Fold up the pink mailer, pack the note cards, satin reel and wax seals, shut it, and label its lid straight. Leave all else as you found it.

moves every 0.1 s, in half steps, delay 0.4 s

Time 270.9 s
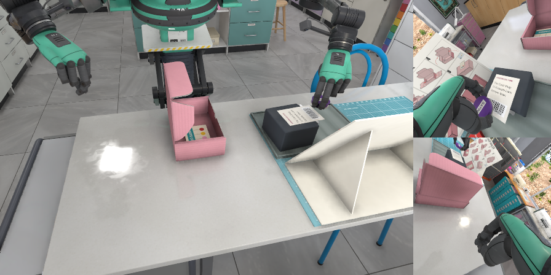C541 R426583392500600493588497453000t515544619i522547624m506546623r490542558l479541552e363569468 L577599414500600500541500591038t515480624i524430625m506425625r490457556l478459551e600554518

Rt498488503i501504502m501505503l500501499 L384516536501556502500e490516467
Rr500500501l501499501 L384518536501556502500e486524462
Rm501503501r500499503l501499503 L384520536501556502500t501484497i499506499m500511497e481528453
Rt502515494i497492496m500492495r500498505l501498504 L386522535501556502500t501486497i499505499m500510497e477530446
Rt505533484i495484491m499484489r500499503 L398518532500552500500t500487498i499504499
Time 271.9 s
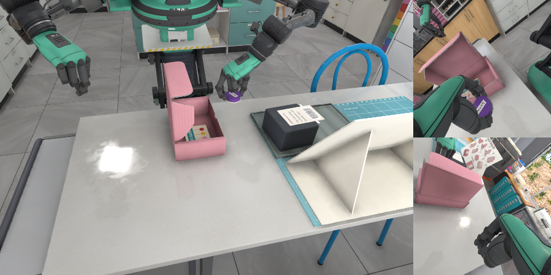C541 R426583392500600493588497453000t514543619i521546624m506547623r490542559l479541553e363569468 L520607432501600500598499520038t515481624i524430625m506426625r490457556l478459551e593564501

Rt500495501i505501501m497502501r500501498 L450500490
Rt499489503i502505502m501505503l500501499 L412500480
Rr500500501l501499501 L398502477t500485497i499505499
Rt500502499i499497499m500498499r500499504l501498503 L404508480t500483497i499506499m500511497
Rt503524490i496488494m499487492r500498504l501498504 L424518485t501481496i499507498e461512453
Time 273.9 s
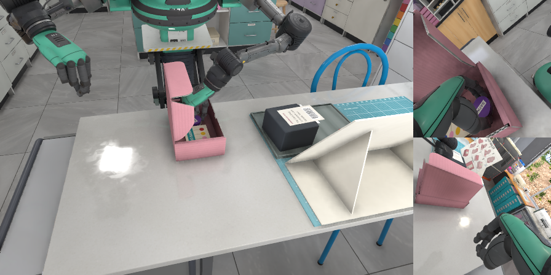C541 R426583392500600493588497453000t515541619i524547625m504547623r490542558l478541552e363569468 L492628426500600500598500520040t515482624i524430625m506426625r490457556l478459551e577577485

Rt499502498i502496499m497499500r500501498l500501498 Lt500509500i500487500m500491500r500502504l500501503
Rt498494501i502501501m498503502r500501498 Lt500509500i500487500m500491501r500501503l501502507
Rt498488504i501504502m502506504 Lt500504500m500493501r500501506
Rm501505503r500500501l501499501 L498502501t500499500l500500503
Rt500502500i499497499m500498499r500499504l501498503 Lt500497500i500503500m500495500r500500504l500500502
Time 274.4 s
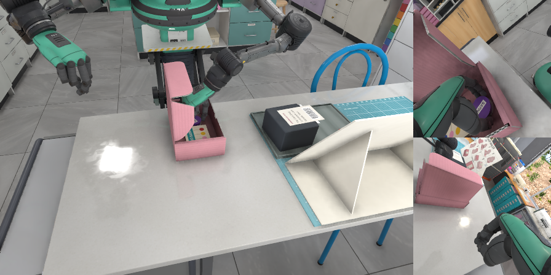C541 R426583392500600493588497453000t515545618i523548624m504546623r490543556l478542551e363569468 L492628426500600500598500520049t515486624i524423625m506420625r490458557l478459551e577577485

Rt504524490i496487494m499488492r500498504l501498504 Li500504500r500500502l500500502
Rt507538479i493479489m498481486r500499502l501500502 Li500504500r500500502
Ri494484490m497484488r500500499l500501500 Lm500501501r500501502
Rt504523487i496490494m496488492r500501497l500501498 Lt501494500i500502500m500503500
Rt502515492i498493497m497492495 Lt501486499i499506500m500507500r500500498l501500498
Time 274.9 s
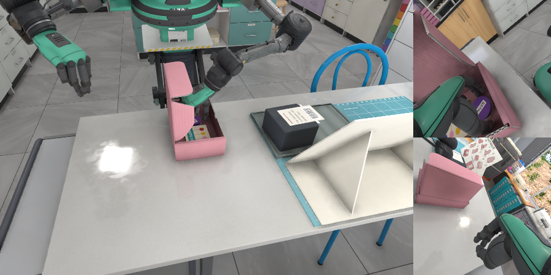C541 R426583392500600493588497453000t514538620i525549625m505549625r490543557l478541551e363569468 L492628426500600500598500520061t515490624i524414625m506415625r490459564l478461558e577577485

Rt501507496i501496499m497496498r500501498l500501498 Lt501479497i499510499m500511498r500500497
Rt500499499i504498500m497500500r499501498l500501498 Lt501486498m500510499l501500497
Rt499490502i502504501m497504502r499501498 L503492501t500494499r500500497l501500497
Rt499489503i501505502r499500500l501500500 L503456501t499506501i501499501m500502501r500500497
Rr500499503l501499502 L503418501m500501501r500499498l500499498
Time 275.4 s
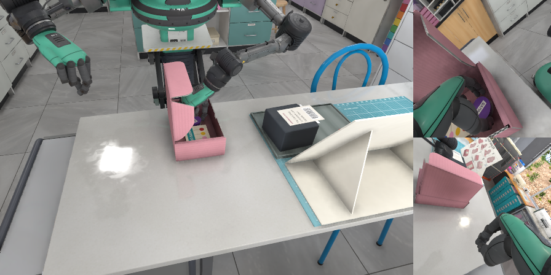C541 R426583392500600493588497453000t515544619i523548625m507548624r490543556l478542551e363569468 L492628426500600500598500520043t516478624i523422625m506420625r490460564l479461558e577577485

Rt502514495i498493497m500492496r500498504l501498504 L507408500r500499500l500499500e514462492
Rt505533484i494482491m499484489r500499503 L518424503t500508500i500494500m500497500r500499502l500500502e518464499
Rt506537479i493480489m499481487r500500501l500500501 L539444507r500500503l500501503
Rt504525486i496486492m499487491r500501498l500501498 L564464513t500503500i500499500m501500500r500501505l500501504
Rt502518491i498490495m497491495 L591476516501498502500t500503500i500498500m500498500r500501503
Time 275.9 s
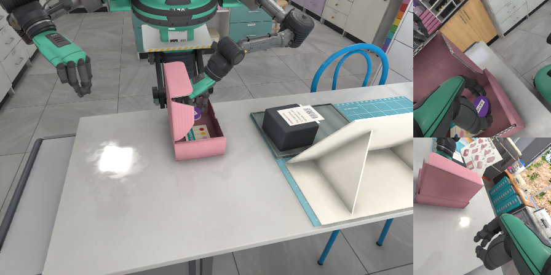C541 R426583392500600493588497453003t513533621i525552626m504551626r490543556l478542551e363569468 L492617426500600500598500520043t515481624i524424626m506421625r490460561l479460555e578574484

Rt501510494i499493497m497495497r500501498l500501498 L607484516501494502500
Rt499502498i500497500m497499500r500501498l500501498 L615486506500482500500t500503500
Rt498494501i499504502m498502502r500501498 L616486496500472500500
Rt498487504i500505502m502506504r500501498 L618484484501462502500e535464567
Rm501505503r500500501l501499501 L617482475501456502500
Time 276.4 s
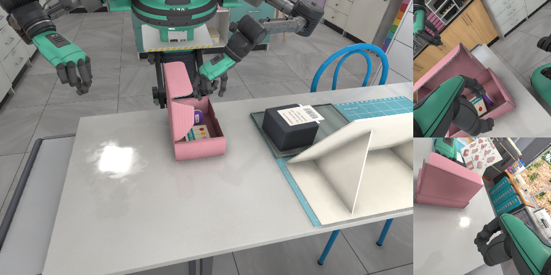C541 R426583392500600493588497453000t516545618i526546624m507546623r490543556l478542551e363569468 L511605429499600500597501522055t515488624i524418626m506418625r491460565l479461559e590566495

Rt499494503i500501501r500499503l501498503 L617480470498452501500
Rt502516495i497491496m499492495r500498505l501498504 L618482472498452501500
Rt505534484i494482491m499483489r500499503 L618482472498452501500
Rt506537479i494481489m499481487r499500500l501500500 L618486472500452500500
Rt505528484i496486492m499487491r500501497l500501498 L616496473500452500500
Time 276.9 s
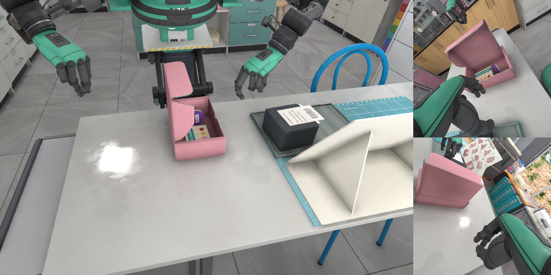C541 R426583392500600493588497453002t513534621i525552626m505551626r490543555l478542550e363569468 L539601425498600499586502550057t515489624i524418626m506417625r491460566l479461559e597560509

Rt503519489i497490494m498490493 L618502472497450499500
Rt501511494i500494497m498494497l500501498 L618508472497450499500
Rt500503497i500498499m497498499r500501498l500501498 L618512472497452499500
Rt498495501i500503502m498502502r500501498 L615516471497452499500
Rt498489503i501506502m501505503l500501499 L615518471497452499500e499500491
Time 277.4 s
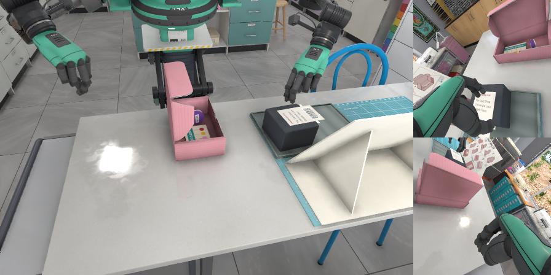C541 R426583392500600493588497453000t515544619i522547624m507546623r490543557l478541552e363569468 L570598418497600497556504582057t515489624i524418626m506417625r491460565l479461559e600554519

Rr500500501l501500502 L615518471497452499500
Rt499493502i500501500r500499503l501499503 L605514473497456499500
Rt502515495i498493497m500492495r500498504l501498504 L563508484499472498500
Rt505532485i495486493m499484489 L522502494
Rt506537479i495485490m499481486r499500500l501500500 L500500500498498497500
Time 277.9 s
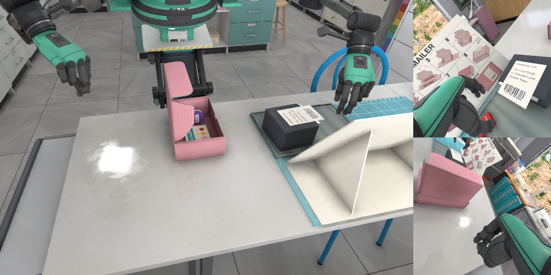C541 R426583392500600493588497453000t513536621i525549625m504550626r490544555l478542550e363569468 L605602409498600494511506599057t515489624i524418626m506417625r491460565l479461559e600554519

Rt505525487i497490494m499488492r500501497l500501498
Rt503516492i499492496m498491495 L498500501
Rt501508496i501496499m498495498l500501498 L502504499
Rt500500499i503499500m497499500r500501498l500501498 L502522499
Rt499491502i501505502m497503502r499501498 L500542500
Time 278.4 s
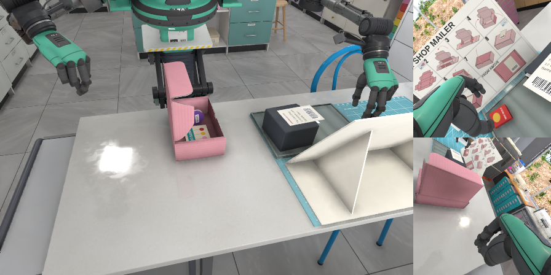C541 R426583392500600493588497453000t514544619i522545624m506547623r490542558l479541553e363569468 L613603407500600493498507600057t515489624i524418626m506417625r491460565l479461559e600555517

Rt499490502i501505502m499504502r499501500l500500499 L500558500
Rr500499502l501499502 L500566500
Rt501505499i498496499m500497498r500499504l501498504 L500566500
Rt504524490i496487494m500487492r500499504 L501560502
Rt506538479i493480488m499480486r500500501l500500501 L499548503
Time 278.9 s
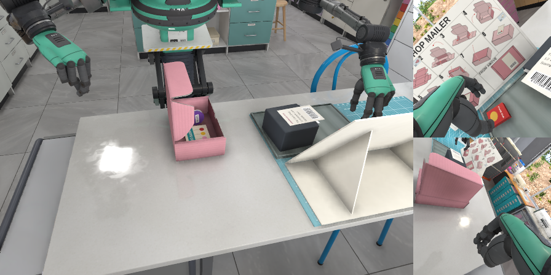C541 R426583392500600493588497453000t514540620i525549625m505549625r490543554l478542550e363569468 L613609407500600493498507600057t515489624i524418626m506417625r491460565l479461559e600556517

Rt505532481i494484490m497484488r500500499 L498532501500498500500
Rt503523487i496490494m496488492r500501497l500501498 L500518500
Rt502515492i498493497m498492495l500501498
Rt501507496i502495498m497496498r500501498l500501498
Rt501499499i505498500m497500500r500501498l500501498 Lt500498500
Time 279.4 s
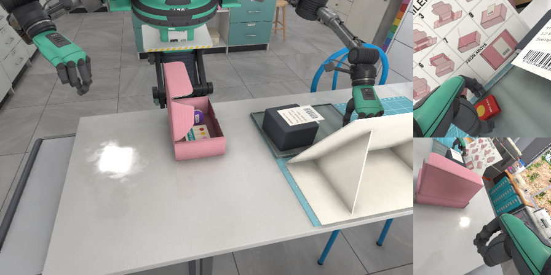C541 R426583392500600493588497453000t515543619i524545623m507547623r490542558l478541553e363569468 L613624407500600493498507600057t515489624i524418626m506417625r491460565l479461559e598561516

Rt499490502i502504502m498504503r500501498l500501498 Lt500493500i500506500m500506500
Rt499489503i501505502r500500499l501500500 Lt500487500i500511500m500511500
Rr500499502l501499502 Lt500488500i500512500m500512500
Rt502514495i497492496m500493495r500498504l501498504 Lt500489500i500513500m500511500
Rt505532485i495485492m499484489 L500504500t500497500i500506500m500512500
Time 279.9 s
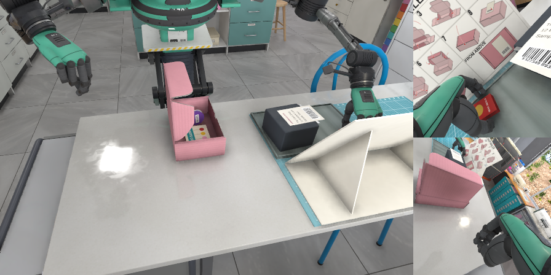C541 R426583392500600493588497453000t515543618i525547624m504548623r490544555l478542550e363569468 L613625407500600492498508600056t515489624i524418626m506418625r491460565l479461559e598562515

Rt506537480i494483490m499481487r500500501l500500501 Lt500496499i499503499m500501499
Rt505527485i497486492m498487492r500501498l500501498 Lt501487497i499505498m500502498r500499498l500500498
Rt503520490i501488494m497491495 Lt502478495i499508498m500505497r500500497
Rt501511494i501493497m497495497r500501498l500501498 Ll501500497
Rt500504497i504497499m497499499r499501498l500501498 Lt502479495i499511497m499509497r500500497
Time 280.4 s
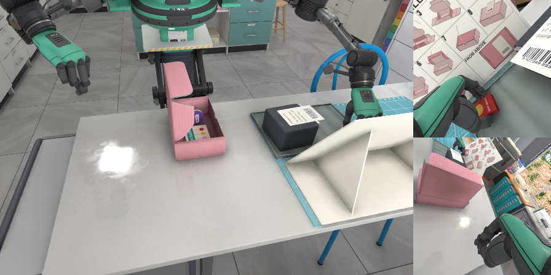C541 R426583392500600493588497453000t514542619i520547624m506546623r490542558l478541553e363569468 L613625407500600493498507600036t515482625i524430626m506431626r491460566l479461559e598562515

Rt500496500i506502501m497503501r499501498 Li499512497m499510497r500500497l501499498
Rt499489503i502505502m501505504 Ll500500498
Rm501504503r500499501l501499502 Lr499500497l500500498
Rt501502500i499497499m500498499r500498504l501498504
Rt504524491i496486494m499487492 Lr500499497l500499498
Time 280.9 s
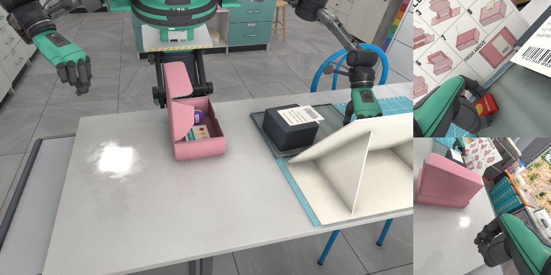C541 R426583392500600493588497453000t514543618i524548625m504548623r490544555l478543549e363569468 L613626407500600493498507600035t515479624i524430625m506430625r491460561l479461556e598562515

Rt506538479i493479488m498480486
Rt505532481i494484490m497484488r500501499l500501499
Rt503523487i496490494m496488492r500501497l500501498 Lr499499499l500499498
Rt502515492i498494497m497493496
Rt501507496i501496499m497496498r500501498l500501498
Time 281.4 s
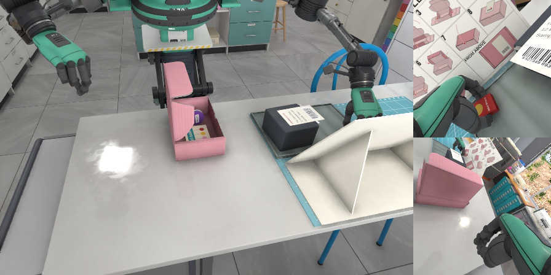C541 R426583392500600493588497453000t515542619i524546624m508547624r490542558l478541553e363569468 L613626407500600493498507600035t515479624i524430625m506430625r490460558l479460553e598562515

Rt501499499i504499500m499500500r500501498l500501498 Lr500499499l500499500
Rt500489503i502504502m502505503r500501498 L500476500
Rt499488503i501505502r500500499l501500500 L500436500
Rt499491503r500499503l501499503 L495404499e510464513
Rt502513495i497491496m500493495r500498504l501498504 L481400500
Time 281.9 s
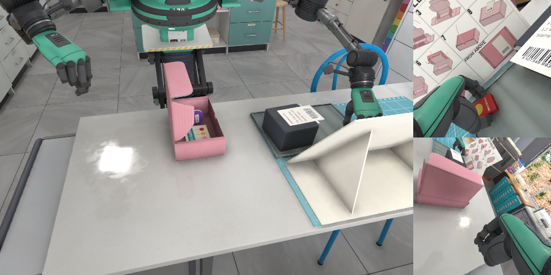C541 R426583392500600493588497453000t514545618i524548624m503546623r490543555l478542550e363569468 L613626407500600493498507600035t515479624i524430625m506430625r490458557l478459551e598562515

Rt505532485i494482491m499484489 L460414498500504500500
Rt506537480i493480489m499481487r500500501l501500501 L433432498500508500500
Rt504526486i496486492m499487492r500501498l500501498 L409456500501518502500
Rt502518491i498489495m498490495 L392476501501532502500
Rt501510494i499493497m498494497r500501498 L383492502500546500500
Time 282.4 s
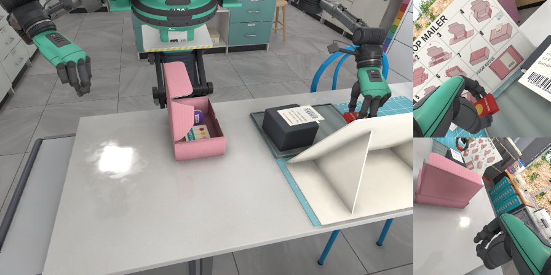C541 R426583392500600493588497453000t515541619i524547624m504547623r490542558l478541552e363569468 L611607407500600493498507600035t515479624i524430625m506430625r490458556l478458551e600556517

Rt499502498i500498500m498498500r500501498l500501498 L378502502500558500500
Rt498494501i499504502m499502501r500501498 L376510503501564502500
Rt498488503i500505502m501505503 L376512503501566502500e488516460
Rt498490503r500499501l501499501 L379512504501566502500
Ri500501500r500499503l501498503 L379512504499566503500
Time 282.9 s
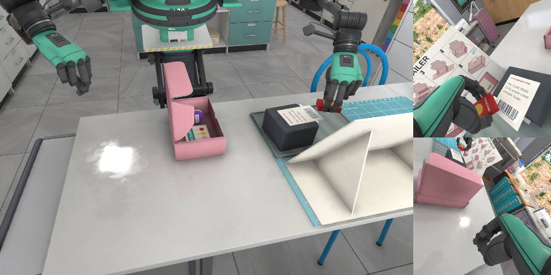C541 R426583392500600493588497453000t515545618i525547624m504546623r490543556l478542550e363569468 L581599407499600493530507595035t515479624i524430625m506430625r490458556l478458551e600556516

Rt502515495i497491496m500492495r500498504l501498504 L379518504499564503500
Rt505532485i494483491m499484489 L379518504501564502500
Rt506537480i494481490m499482487r499500500l500501500 L379518504501564502500
Rt504527485i496486493m499486491r500501498l500501498 L379518504501564502500e451522422
Rt503519490i497490495m498490494 L409512503500548500500
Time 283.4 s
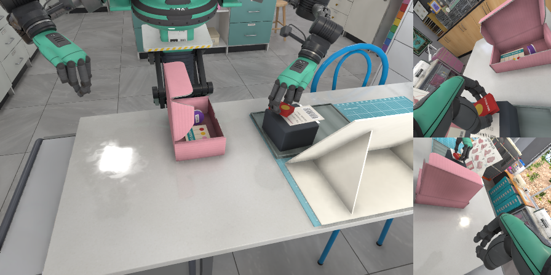C541 R426583392500600493588497453000t514537620i524549625m505549625r490542557l478541552e363569468 L549603409495600495579507561035t515479624i524430625m506430625r490458556l478458551e595562504

Rt501511494i500493497m498494497r500501498l500501498 L457504502500522500500
Rt500503497i503496498m498498499r500501498l500501498 L494500501
Rt499495500i505500500m499502501r500501498
Rt499489503i502505502m502505503r500501498l500501499
Rr500500501l501499501
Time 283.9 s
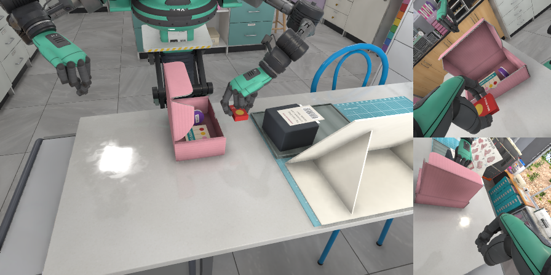C541 R426583392500600493588497453000t514543619i520549625m506547623r490543556l478542551e363569468 L524607409494600499598506521035t515479624i524430625m506430625r490458556l478458551e585567488

Ri500502501r500499503l501499503 L489500497t503473492i498514496m500512496r500499500
Rt502515494i497490496m499492495r500498505l501498504 L444500489t505459484i497522493m499519492
Rt505532484i494482491m498483489r500499503 L403500481t505454480i496524492m499521491
Rt506537480i493480489m499481487r499500500l501500500 L389504477i497525492m499522491
Rt504526486i496486492m499486491r499501497l500501498 L402510479i497526491
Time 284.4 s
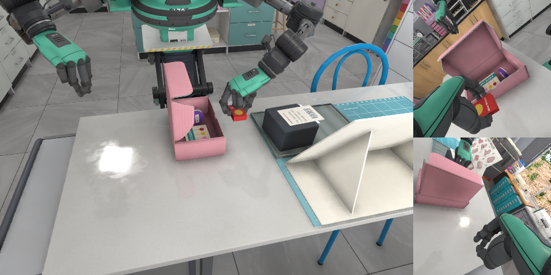C541 R426583392500600493588497453002t513535621i525552626m505551626r490543555l478542550e363569468 L524607410493600499598507521035t515479624i524430625m506430625r490458556l478458551e585567488

Rt502519490i498489494m498490493 L428526484e461508470
Rt501511494i499493497m498494496l500501498 L454540490498500501500
Rt500503498i503496499m498498499r500501498l500501498 L476554495t506454479i497525491
Rt499494501i505500501m499502502r500501498 L488560500
Rt499488503i502504502m501505503r500501498l500501499 L497550502
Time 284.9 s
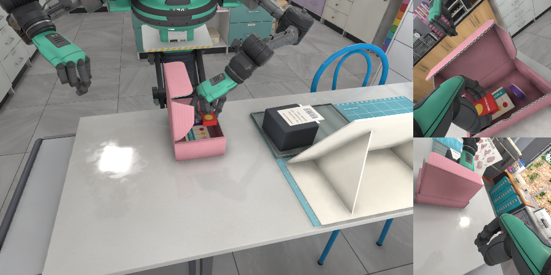C541 R426583392500600493588497453000t515544619i522547624m506546623r490543557l478541552e363569468 L501609405493600499598507521033t515478624i524430625m506431625r490457556l478458551e575570478

Rr500500501l501499501 L500536500
Ri500501500r500499503l501498503 L500520500
Rt502515494i498491496m500492495r500498505l501498504 L501508502t504466488i498518495m499516494
Rt505533484i495484491m499484489r500499503 L501504502t501490498i499505499m500505499
Rt506537480i495484490m499481487r500499500l501500500 Lt500501500i500499500m500499500
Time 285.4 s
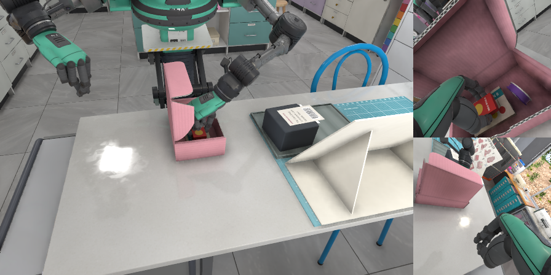C541 R426583392500600493588497453000t513537620i524551626m504549625r490544554l478543549e363569468 L496622404493600499598507521033t515478624i524430625m506430625r490457556l478458551e570574476

Rt505528485i496488492m499487491r500501497l500501498 Lt500501500i500499500m500499500
Rt503520490i498491495m497490494 Lt500502500i500499500m500499500
Rt501511494i500494498m497494497l500501498 Lt500502500i500499500m500499500
Rt500503498i501498500m497498500r500501498l500501498 Lt500507500i500495500m500495500r500501502l500501501
Rt499495501i501503502m498502502r500501498 Lt500511500i500490499m500489499r500502503l501502503
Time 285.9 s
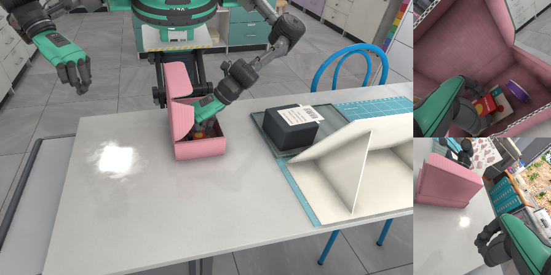C541 R426583392500600493588497453000t514543619i522545623m507547623r490542558l479541553e363569468 L496624404493600499598507521037t515480624i524428626m506428625r490457556l478458551e569575476

Rt499489503i501506502m502505503 Lr500501503l501502506
Rr500500501l501499501 Lt500510501i500497500m500496500r500501506l500501504
Ri500502500m501502500r500499503l501499503 Lm500501500r500501505
Rt502516495i498493497m499491495r500498504l501498504 Lt500507500r500501505l500500502
Rt505533485i495485492m499483489r500499503 Lt500506500r500500502
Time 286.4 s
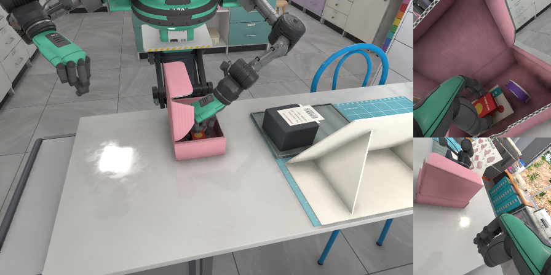C541 R426583392500600493588497453000t514542619i525548625m504548625r490543555l478542550e363569468 L496624404493600499598507521049t515484624i524421625m506420625r490459559l478460553e569575476

Rt506537479i495484490m499481487r499500500l500500501 Lt500502500r500500502
Rt505525487i497489494m500488492r500501497l500501498 Lt500500501l501500501
Rt503516492i499492496m499491495 Lt500498501
Rt501508495i501495498m498496497l500501498 Lt500497501l500500501
Rt500500499i503499500m497500500r500501498l500501498 Lt500497500l500501501
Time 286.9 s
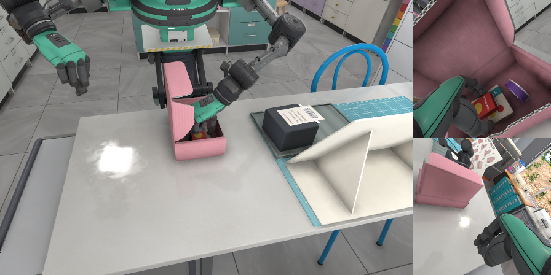C541 R426583392500600493588497453000t513543619i522545624m505546623r490542559l479540553e363569468 L496624404493600499598507521057t515491624i524420626m506419625r490460565l478460558e569576476

Rt498491502i501505502m498504502r500501498 Lt500496500
Rt499490503i501505502r499501499l500501500 Lt500496499
R504498502500498496500t499489503i501506502m500505503r500500501l500500501 L500480500t500496499
R513496506498492489500t500485503i503518504m501517503r500498504l501499503 L500444500t500496499
R522496510497488483500t500478502i502527502m501527501r500497508l502496505 L507422500t500499500e518466494
